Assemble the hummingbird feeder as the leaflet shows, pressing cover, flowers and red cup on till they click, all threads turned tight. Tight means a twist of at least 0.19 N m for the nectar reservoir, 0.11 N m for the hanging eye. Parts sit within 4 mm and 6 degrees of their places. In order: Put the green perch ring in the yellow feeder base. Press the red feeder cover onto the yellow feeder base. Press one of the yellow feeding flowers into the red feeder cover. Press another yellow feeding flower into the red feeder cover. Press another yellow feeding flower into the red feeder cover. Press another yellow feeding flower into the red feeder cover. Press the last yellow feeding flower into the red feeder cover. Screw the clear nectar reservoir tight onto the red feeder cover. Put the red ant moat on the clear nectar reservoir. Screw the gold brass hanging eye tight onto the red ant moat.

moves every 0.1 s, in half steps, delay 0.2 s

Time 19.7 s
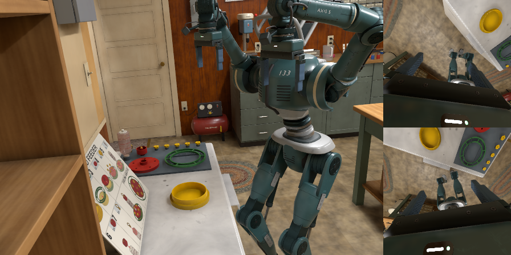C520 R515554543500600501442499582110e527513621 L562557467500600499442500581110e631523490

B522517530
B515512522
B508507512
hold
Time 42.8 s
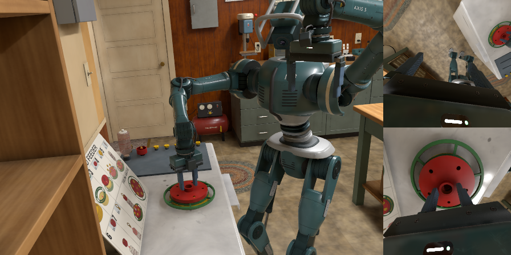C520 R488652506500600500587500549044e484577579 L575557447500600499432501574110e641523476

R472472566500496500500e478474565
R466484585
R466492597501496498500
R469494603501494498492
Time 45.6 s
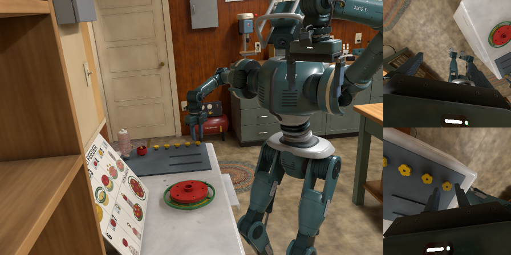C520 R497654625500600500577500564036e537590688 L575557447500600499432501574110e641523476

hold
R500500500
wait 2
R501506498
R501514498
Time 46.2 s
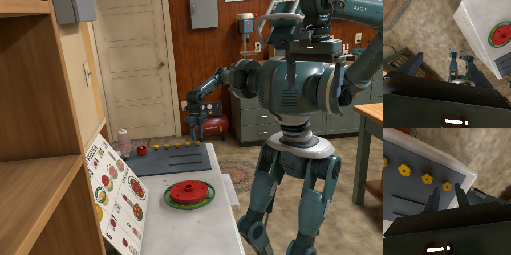C520 R497654625500600500577500564036e537589688 L575557447500600499432501574110e641523476

R501520498
R501524498502498501500
R501520498
R501512498500500500500
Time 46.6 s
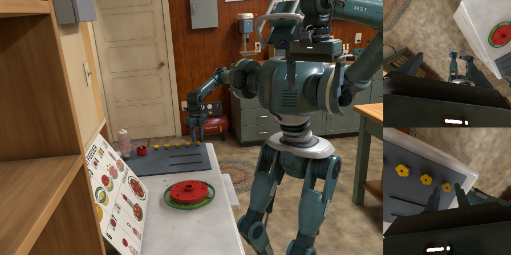C520 R497657625500600500577500564036e536589688 L575557447500600499432501574110e641523476

R500506500
R500504500
hold
hold
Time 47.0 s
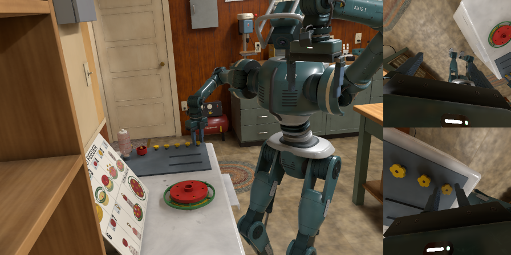C520 R497660624500600500577500564036e535589687 L575557447500600499432501574110e641523476

R500500500500500500464
hold
hold
hold
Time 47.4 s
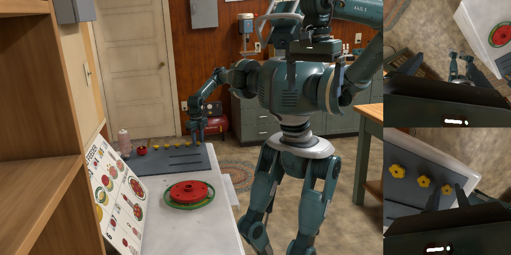C520 R497661624500600500577500564033e535589687 L575557447500600499432501574110e641523476

hold
hold
R500490500
R498482496e503508500
R494472482500502500500
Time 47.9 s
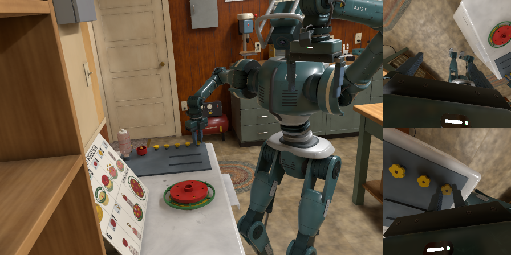C520 R497661624500600500577500564024e535589687 L575557447500600499432501574110e641523476

R487466463
R480468435500504500500
R474474411500506500500
R473478397500506500500
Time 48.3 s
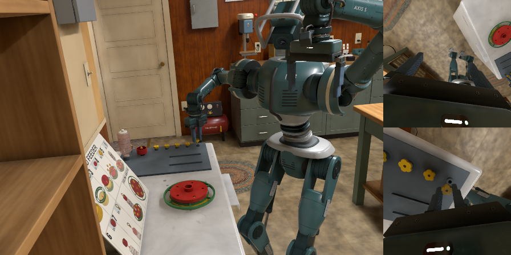C520 R496655620500600500577500564024e531589686 L575557447500600499432501574110e641523476

R475482391498508499500
R477484390497508500500
R478484388497506500500
R483486388499506502500e417454388
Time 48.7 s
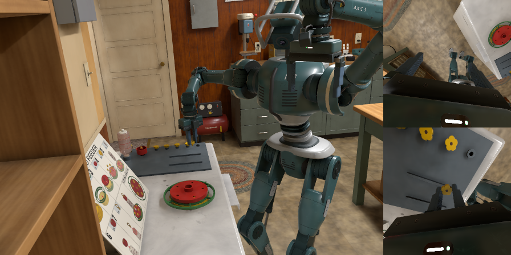C520 R490649596500600501581499559024e498580667 L575557447500600499432501574110e641523476

R486488388499508502500e431458384
R489488387499508502500e446464382
R492490387498506499500e459472382
R495492387498506499500
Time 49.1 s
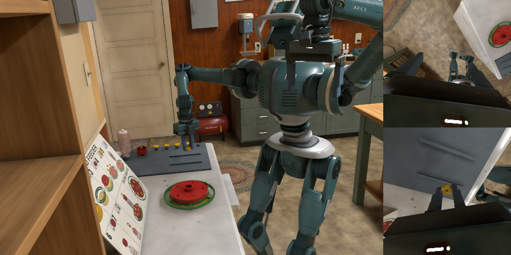C520 R486646572500600501584500554024e482571641 L575557447500600499432501574110e641523476

R498492387497508500500
R502494388499508502500
R505496388500506500500
R509498386500506500500
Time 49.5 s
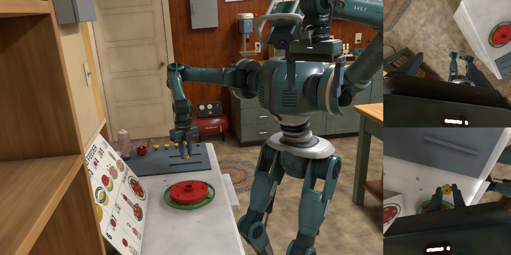C520 R485645550500600500587500550024e478568622 L575557447500600499432501574110e641523476

R512500389497508500500e515502391
R515502388497508500500e522504398
R518504391499506502500
R519508395499506502500
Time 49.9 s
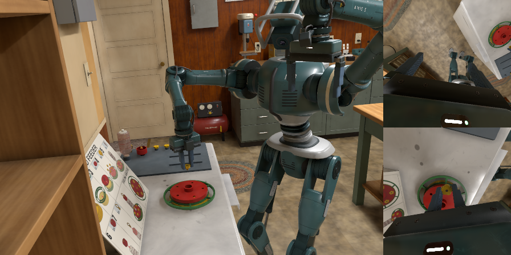C520 R487644525500600500589499545024e479568597 L575557447500600499432501574110e641523476

R519512402499506502500
R516518424500506500500
R512524447
R504522474
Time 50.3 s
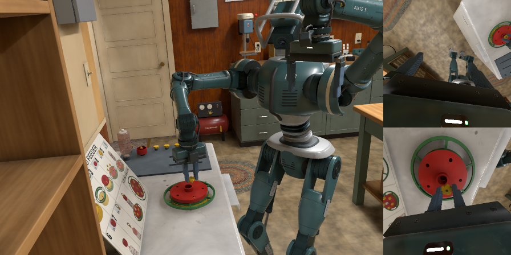C520 R492646500500600500592500540024e489574571 L575557447500600499432501574110e641523476

R499514492499500502500
R497508500
R497506500
hold
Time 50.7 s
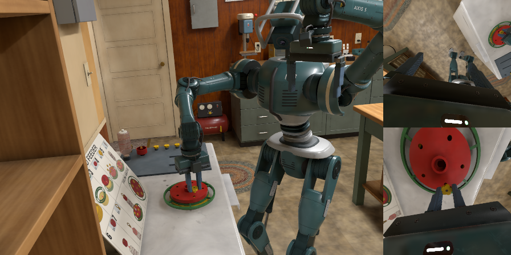C520 R493650494500600500592500539024e491576567 L575557447500600499432501574110e641523476

hold
hold
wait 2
R497508500
R497514500
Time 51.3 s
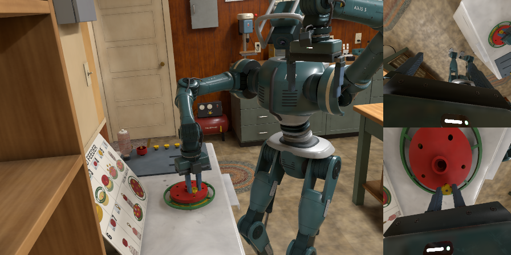C520 R493651494500600500592500539024e491577567 L575557447500600499432501574110e641523476

R498514499
R498510499
R500514500
R502518501
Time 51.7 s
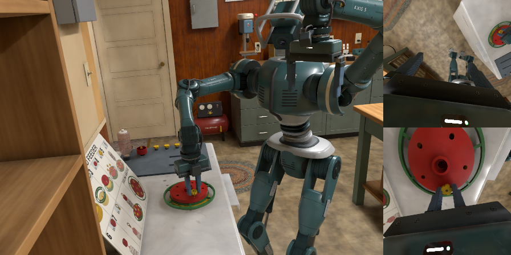C520 R493653494500600500592500539024e491578567 L575557447500600499432501574110e641523476

R500522500
R500522500
R499528502
R499530502
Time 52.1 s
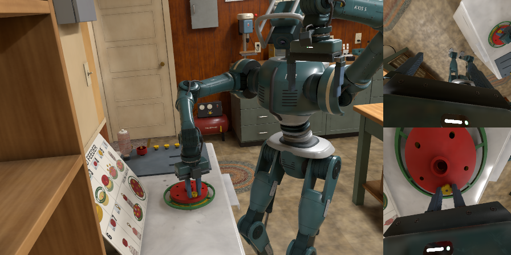C520 R493655494500600500592500539024e492579566 L575557447500600499432501574110e641523476

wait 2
R499526502
R499520502
R499510502
R499502502
